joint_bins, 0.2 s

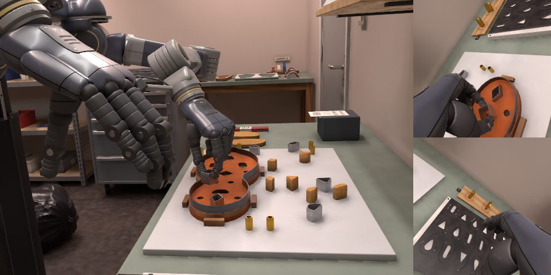R joints 85 69 -48 103 71 -97 2, 418 -442 215, 0 0 -100, 100 0 0, 96, tips 15 -12 123, 21 106 124, 4 106 125, -13 107 122, -28 104 102. L joints 17 76 -89 104 46 -72 57, 440 -64 81, 0 0 -100, -84 55 0, 9, tips 15 -29 124, 16 -63 125, 7 -43 66, -10 -40 59, -21 -40 53. Torso joints 573. Base. Camera 593 -780 331, -20 95 -24, 98 20 -6

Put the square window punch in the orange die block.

128 128 128 128 128 128 128 255 128 128 128 128 128 128 128 128 128 128 128 128 128 128 128 170 129 123 145 143 146 95 0 128 128 128 128 128 128 128 128 127 128 128 128 128 128 127 128 128 128 128
